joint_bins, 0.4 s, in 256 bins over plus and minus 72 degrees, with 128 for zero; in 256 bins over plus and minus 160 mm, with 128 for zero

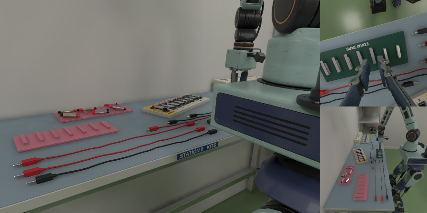R joints 35 26 -3 131 4 23 -41, 315 -214 75, 1 0 -100, 0 100 0, 20. Torso joints 398. Base. Camera -188 500 284, 77 -58 -27, -60 -80 4

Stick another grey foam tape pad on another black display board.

128 130 128 128 128 126 128 37 128 128 128 128
